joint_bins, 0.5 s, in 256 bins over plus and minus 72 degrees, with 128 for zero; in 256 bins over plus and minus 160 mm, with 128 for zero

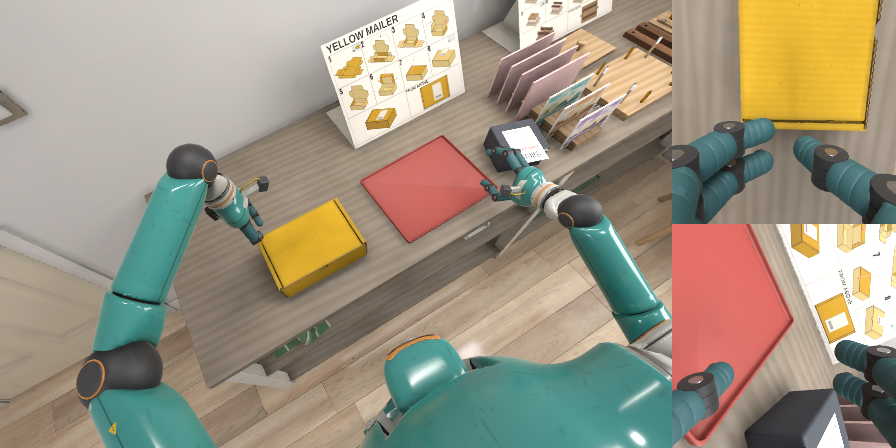R joints -6 31 22 122 39 -47 20, 453 -453 900, 91 -2 -42, 38 -36 85, 64, tips 0 -41 145, 12 40 147, -12 40 147. L joints 87 41 -55 73 85 -98 46, 558 121 992, -1 -11 -99, -100 4 0, 12, tips 0 15 146, 12 -14 147, -12 -14 147. Torso joints 476. Base. Camera 158 70 1609, 45 -15 -88, -48 -87 -11

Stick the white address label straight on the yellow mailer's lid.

110 126 145 134 119 136 119 130 128 128 128 128 128 128 128 128 128 128 128 128 128 128 128 128 24 128 128 128 128 128 128 128 128 128 128 128 128 128
